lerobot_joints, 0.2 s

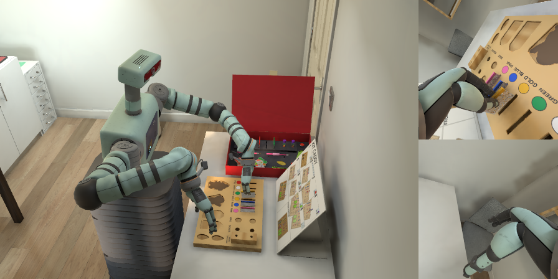R joints 97 115 -72 120 -137 109 -138, 400 -473 349, 0 0 -100, 64 -77 0, 81, tips 13 -10 103, 18 89 104, 3 90 105. L joints 71 28 -63 81 98 -63 -17, 512 -49 75, 13 -1 -99, 0 100 -1, 0, tips 13 -33 105, 18 -46 106, 3 -46 106. Torso joints 246. Base. Camera 562 -1288 1266, -13 80 -59, 99 14 -4
{"right_j1.pos": 97.1, "right_j2.pos": 114.9, "right_j3.pos": -72.1, "right_j4.pos": 120.4, "right_j5.pos": -136.6, "right_j6.pos": 109.4, "right_j7.pos": -138.2, "right_grip.pos": 100, "right_thumb_x.pos": 12.6, "right_thumb_y.pos": -10.3, "right_thumb_z.pos": 103.3, "right_index_x.pos": 17.8, "right_index_y.pos": 89.0, "right_index_z.pos": 104.3, "right_middle_x.pos": 3.4, "right_middle_y.pos": 89.6, "right_middle_z.pos": 105.3, "left_j1.pos": 70.5, "left_j2.pos": 28.1, "left_j3.pos": -62.8, "left_j4.pos": 80.8, "left_j5.pos": 98.2, "left_j6.pos": -63.0, "left_j7.pos": -16.9, "left_grip.pos": 0, "left_thumb_x.pos": 12.7, "left_thumb_y.pos": -33.2, "left_thumb_z.pos": 104.7, "left_index_x.pos": 17.9, "left_index_y.pos": -45.8, "left_index_z.pos": 105.5, "left_middle_x.pos": 3.1, "left_middle_y.pos": -46.3, "left_middle_z.pos": 105.6, "t1.pos": 245.9, "forward.pos": 0.0, "left.pos": 0.0, "turn_left.pos": 0.0}

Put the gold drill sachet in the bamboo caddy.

{"right_j1.pos": 97.1, "right_j2.pos": 114.8, "right_j3.pos": -72.1, "right_j4.pos": 120.4, "right_j5.pos": -136.6, "right_j6.pos": 109.5, "right_j7.pos": -138.2, "right_grip.pos": 100, "right_thumb_x.pos": 12.6, "right_thumb_y.pos": -10.3, "right_thumb_z.pos": 103.3, "right_index_x.pos": 17.8, "right_index_y.pos": 89.0, "right_index_z.pos": 104.3, "right_middle_x.pos": 3.4, "right_middle_y.pos": 89.6, "right_middle_z.pos": 105.3, "left_j1.pos": 69.5, "left_j2.pos": 28.4, "left_j3.pos": -62.2, "left_j4.pos": 81.3, "left_j5.pos": 98.0, "left_j6.pos": -61.8, "left_j7.pos": -18.1, "left_grip.pos": 0, "left_thumb_x.pos": 13.7, "left_thumb_y.pos": -41.5, "left_thumb_z.pos": 102.1, "left_index_x.pos": 17.2, "left_index_y.pos": -40.4, "left_index_z.pos": 103.6, "left_middle_x.pos": 3.4, "left_middle_y.pos": -43.8, "left_middle_z.pos": 104.1, "t1.pos": 245.9, "forward.pos": 0.0, "left.pos": 0.1, "turn_left.pos": 0.0}
